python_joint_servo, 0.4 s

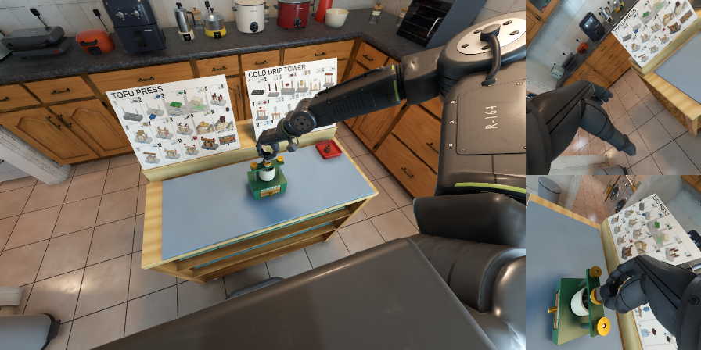R joints 116 43 -142 107 102 -17 -1, 516 -160 1001, 0 0 -100, 63 78 -1, 19, tips 11 23 104, 20 55 105, 5 54 105, -8 33 49, -18 33 44. L joints 67 124 -59 121 106 -56 1, 325 488 1186, 0 0 -100, -100 0 0, 81, tips 13 10 103, 18 -89 104, 3 -89 105, -11 -90 102, -24 -88 86. Torso joints 805. Base. Head -17 54. Camera 122 -21 1465, 56 -17 -81, -29 -96 0
right.servo_j([2.027, 0.758, -2.485, 1.861, 1.782, -0.292, -0.025])
right.gripper.move(0.019)
right.move_thumb(0.011, 0.023, 0.104)
right.move_index(0.020, 0.055, 0.105)
right.move_middle(0.005, 0.054, 0.105)
right.move_ring(-0.008, 0.033, 0.049)
right.move_little(-0.018, 0.033, 0.044)
left.servo_j([1.167, 2.167, -1.023, 2.115, 1.856, -0.984, 0.021])
left.gripper.move(0.081)
left.move_thumb(0.013, 0.010, 0.103)
left.move_index(0.018, -0.089, 0.104)
left.move_middle(0.003, -0.089, 0.105)
left.move_ring(-0.011, -0.090, 0.102)
left.move_little(-0.024, -0.088, 0.086)
torso.move(0.805)
base.move(0.000, 0.000, 0.000)
head.move(-0.299, 0.949)

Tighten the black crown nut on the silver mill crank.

right.servo_j([1.841, 0.826, -2.194, 2.043, 0.839, -0.843, 1.356])
right.gripper.move(0.004)
right.move_thumb(0.017, 0.043, 0.098)
right.move_index(0.018, 0.044, 0.102)
right.move_middle(0.005, 0.047, 0.102)
right.move_ring(-0.008, 0.034, 0.048)
right.move_little(-0.018, 0.034, 0.043)
left.servo_j([1.172, 2.171, -1.028, 2.114, 1.861, -0.984, 0.015])
